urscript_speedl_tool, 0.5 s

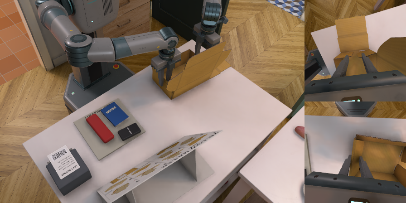R 85 969 847, 2 100 1, 82 -2 57, 31. L 264 932 968, 0 100 -1, 57 -1 -82, 52. Base. Camera 1021, 2 80 60, 100 -3 0

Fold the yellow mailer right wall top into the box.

speedl(in_tool([0.001, -0.001, 0.078, 0.00, 0.00, 0.00]), a=5) # right
rq_move(213) # right
speedl(in_tool([0.001, -0.001, -0.001, 0.00, 0.00, 0.00]), a=5) # left
rq_move(146) # left
set_base([0.000, 0.000, -0.002])
